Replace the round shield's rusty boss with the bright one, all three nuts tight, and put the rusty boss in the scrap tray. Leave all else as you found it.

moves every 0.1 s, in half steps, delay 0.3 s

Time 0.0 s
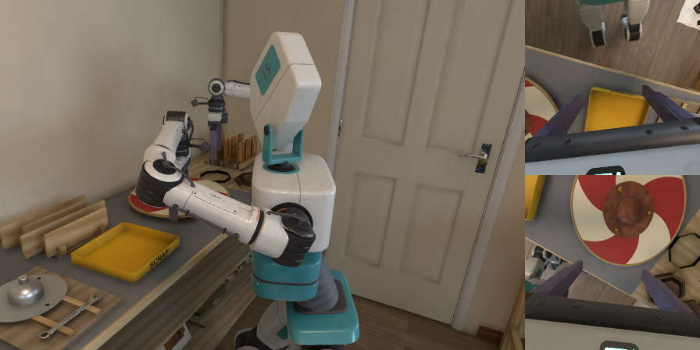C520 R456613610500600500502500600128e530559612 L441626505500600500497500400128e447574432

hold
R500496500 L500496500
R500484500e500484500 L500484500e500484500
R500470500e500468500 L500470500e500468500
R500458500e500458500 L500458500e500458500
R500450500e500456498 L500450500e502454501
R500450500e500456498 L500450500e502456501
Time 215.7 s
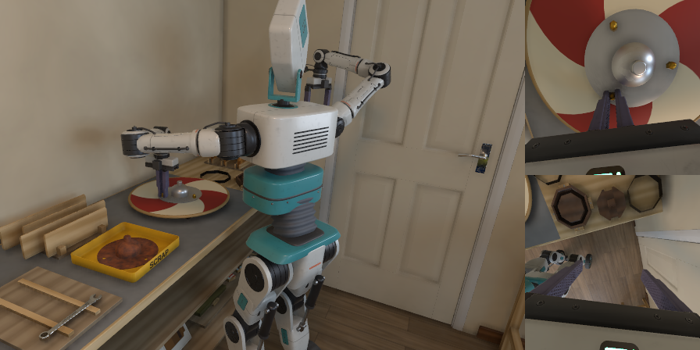C520 R565583688500600500574500567128e618529636 L402663609500600500591500459012e401584535

L498500499500616500500
L498500499500616500500e500492498
L498500500500616500500
L498500500500616500500
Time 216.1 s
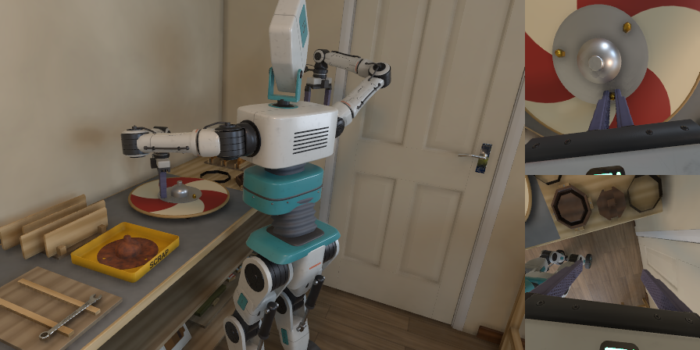C520 R565583688500600500574500567128e618529636 L402663609500600500517500401012e401583535

L498500500500616500500
L498500500500616500500
L498500500500608500510
L498500500500568500508
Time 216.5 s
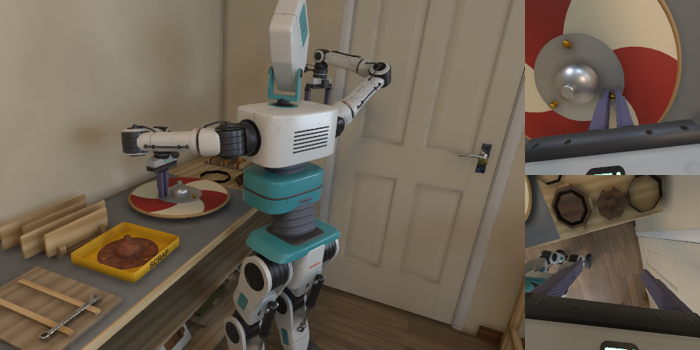C520 R565583688500600500574500567128e618529636 L402663609500600500444500417012e401582535

hold
hold
hold
hold
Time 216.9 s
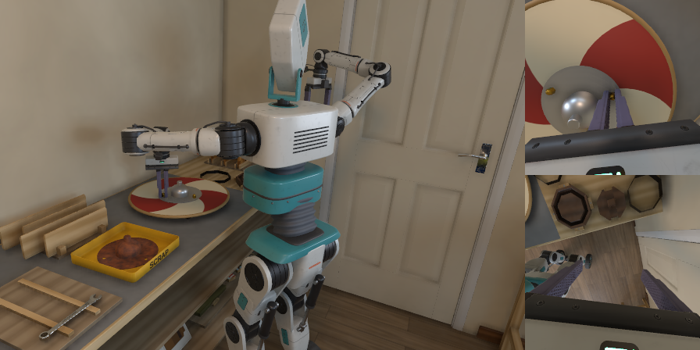C520 R565583688500600500574500567128e618529636 L402663609500600500403500476012e401582535

hold
hold
L500500500500452500500
L500500500502404500500
L500500500502386500500e499500496
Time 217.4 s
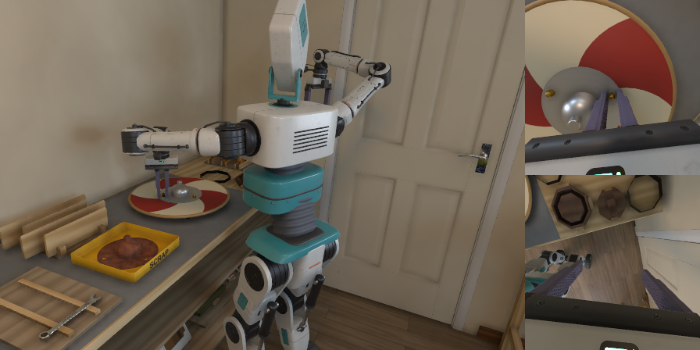C520 R565583688500600500574500567128e618529636 L401663609500600500403500477020e401582535

L500500500500384500500
L500500500500384498500
L500500500500384498500
L500500498500384500500
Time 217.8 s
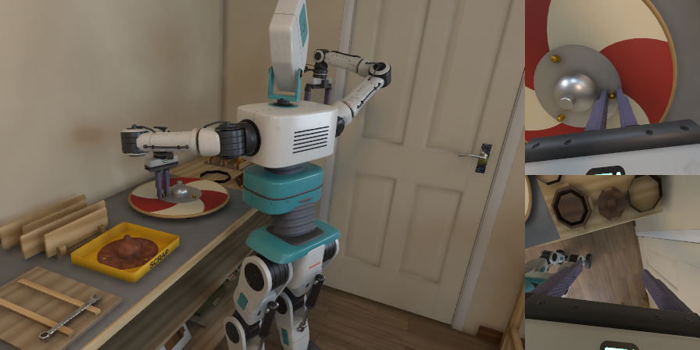C520 R565583688500600500574500567128e618529636 L401663609500600500439500421020e401582535

L502500500500384500500e500500498
L500502500500384500500
L498500500500384500500
L500500500500384500500
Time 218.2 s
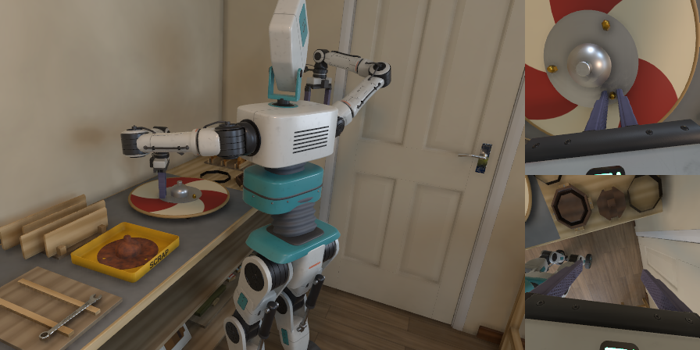C520 R565583688500600500574500567128e618529636 L401663609500600500521500402020e401583535

L500500500500384500500
L500500500500384500500
L500500500500384500500e500498498
L500500500500384500500
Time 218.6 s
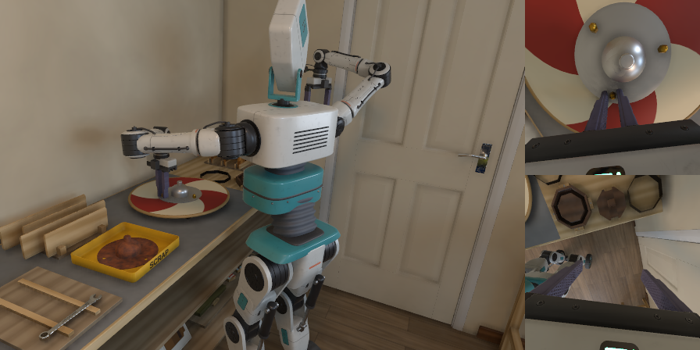C520 R565583688500600500574500567128e618529636 L401663609500600500589500454020e402584535

L500500500500384500500
L500500500500384500500
L500500500500384500500
L500500500500384500500
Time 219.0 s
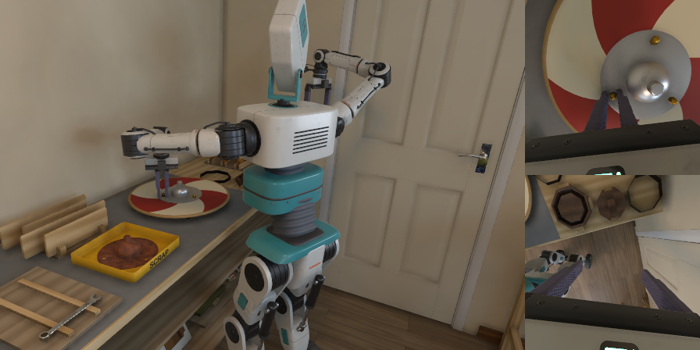C520 R565583688500600500574500567128e618529636 L401663609500600500588500548020e402585535

L500500500500384502500
L500500500500384502500
L500500500500384500500e500500500
L500500500500384498500
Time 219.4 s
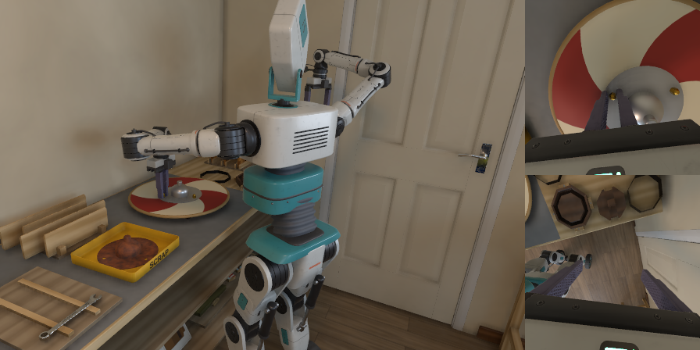C520 R565583688500600500574500567128e618529636 L401663609500600500530500595020e402586535

L500500500500392500480
L502500500500434500500
L502500500500476500500
hold
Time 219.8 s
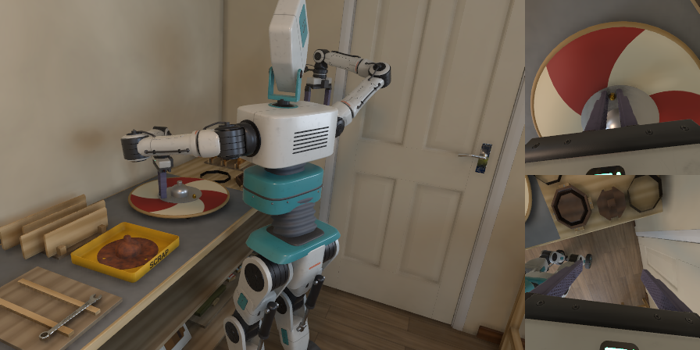C520 R565583688500600500574500567128e618529636 L401663609500600500447500585020e402586535

hold
hold
L500500500500550500500
L500500500500598500500
L500500500500614500500
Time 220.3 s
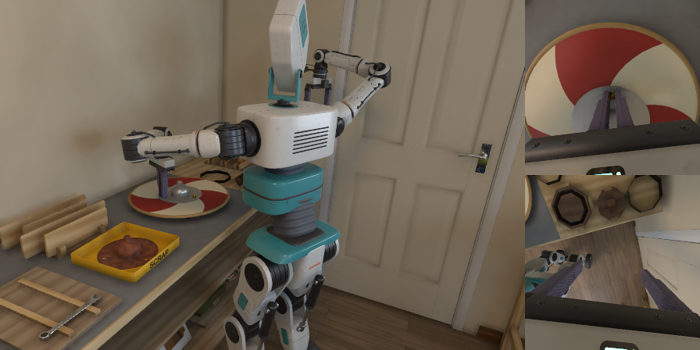C520 R565583688500600500574500567128e618529636 L401663609500600500431500572012e402587535

L500500500500616500500
L500500500500616500500
L500500500500616500500
L500500500500616500500e499488502
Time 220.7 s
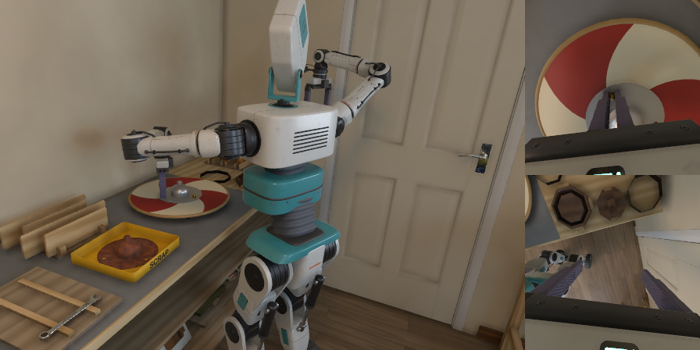C520 R565583688500600500574500567128e618529636 L401663609500600500481500598012e402587535

L500500500500616502500
L500500498500616502500
L500500498500616500500
L500500498500616500500
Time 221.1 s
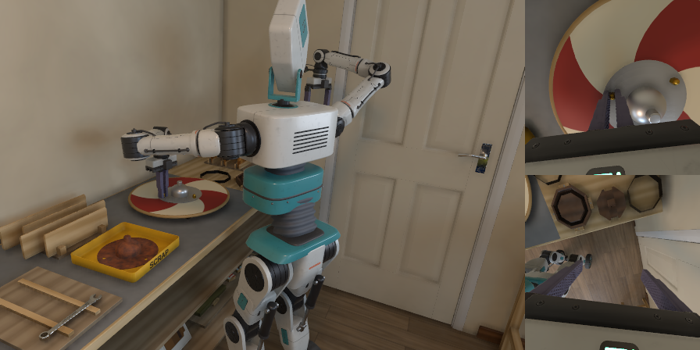C520 R565583688500600500574500567128e618529636 L401663609500600500571500570012e402585535

L500500498500616500500
L500500498500616502500
L500500498500616502500
L498500499500616500500
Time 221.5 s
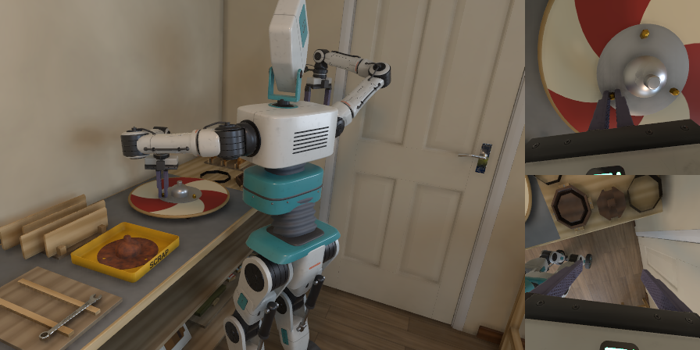C520 R565583688500600500574500567128e618529636 L401663609500600500600500501012e401584535

L498500499498616500500
L498500499500616502500
L498500499500614502500e499488502
L498500499500614502500
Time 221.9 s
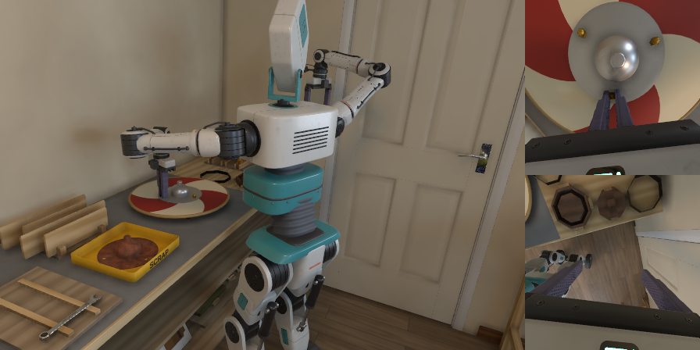C520 R565583688500600500574500567128e618529636 L402663609500600500556500417012e401584535

L498500500500616502500
L498500500500616502500
L498500500500616502500
L498500500500616502500
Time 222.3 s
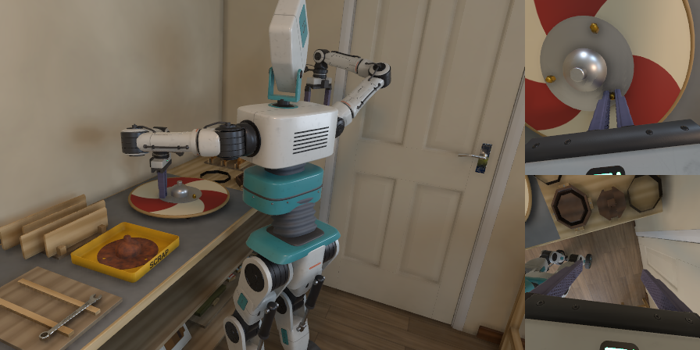C520 R565583688500600500574500567128e618529636 L402663609501600500474500404012e401582535

L498500500500608502510
L498500500500568502508
L498500500500526500500
hold
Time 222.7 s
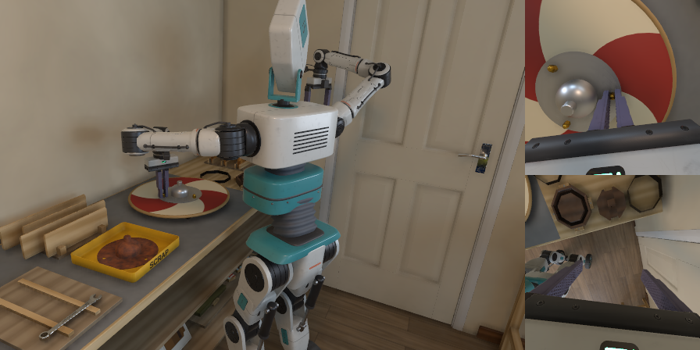C520 R565583688500600500574500567128e618529636 L402663609501600500409500458012e401582535

L502502500
hold
hold
hold
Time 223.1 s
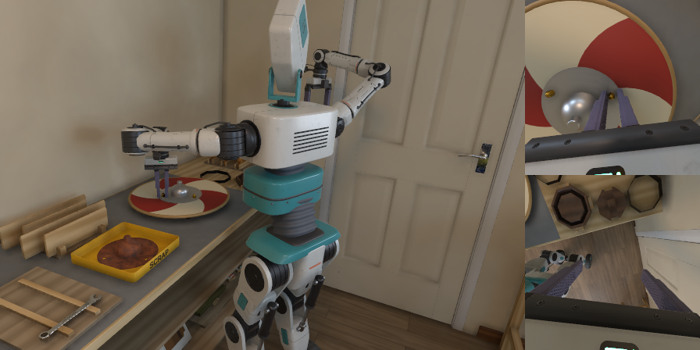C520 R565583688500600500574500567128e617529636 L401663609501600500403500477020e401582536

hold
L502500500500450500500
L502500500500402500500
L498500500500386500500
L498500500502384500500e500500498
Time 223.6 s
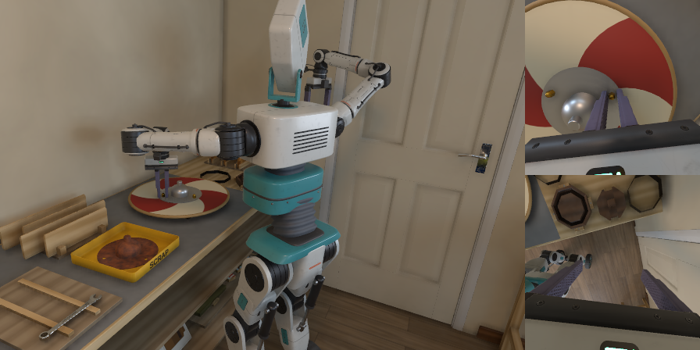C520 R565583688500600500574500567128e617529636 L401663609500600500403500477020e401582535

L500500500502384500500
L500500500500384500500
L500502500500384500500
L500502500500384500500
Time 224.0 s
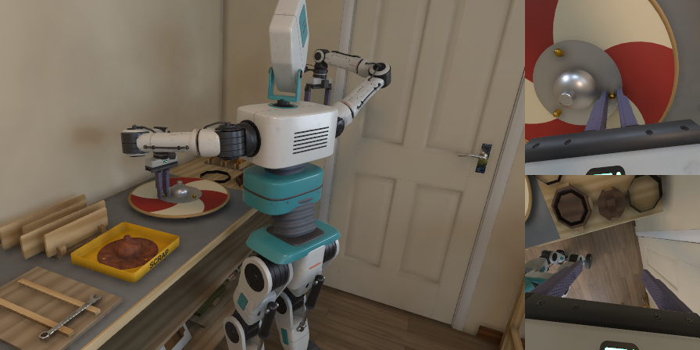C520 R565583688500600500574500567128e618529636 L401663609500600500448500415020e401582535

L502502500500384498500e500500500
L502502501502384500500
L499500502502384500500
L500502500502384500500
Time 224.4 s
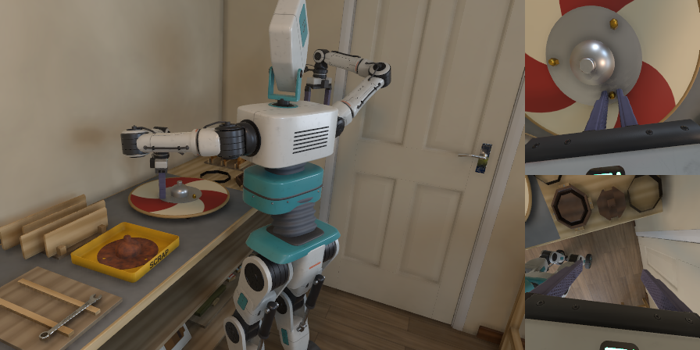C520 R565583688500600500574500567128e618529636 L401663609499600500532500405020e401583535

L500502500500384500500
L502502501500384500500
L501502504500384500500
L499502502502384500500
